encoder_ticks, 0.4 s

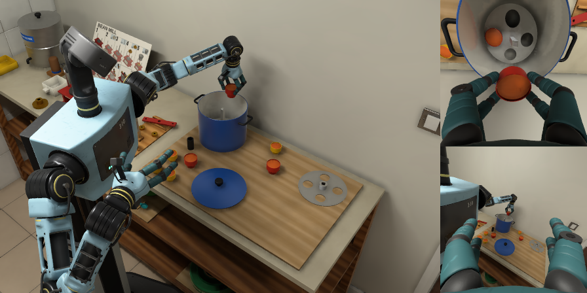R joints 24 38 15 135 129 -80 52, 290 -117 593, -7 99 -10, 96 10 28, 112, tips 19 -66 131, 19 66 131, -19 66 131, -19 -66 131. L joints -28 59 57 77 -132 103 125, 225 725 265, -6 15 -99, -97 23 9, 42, tips 19 28 130, 19 -30 131, -19 -28 131, -19 28 131. Torso joints 902. Base. Camera 744 -814 1363, -26 70 -66, 94 35 0
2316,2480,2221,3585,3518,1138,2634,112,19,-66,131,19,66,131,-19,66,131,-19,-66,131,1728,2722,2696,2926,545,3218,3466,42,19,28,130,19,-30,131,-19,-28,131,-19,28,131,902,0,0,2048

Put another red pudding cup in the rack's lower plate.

2316,2479,2221,3584,3518,1137,2633,112,19,-66,131,19,66,131,-19,66,131,-19,-66,131,1729,2723,2695,2927,545,3218,3467,27,19,21,129,19,-17,128,-19,-17,128,-19,17,128,902,-15,4,2048
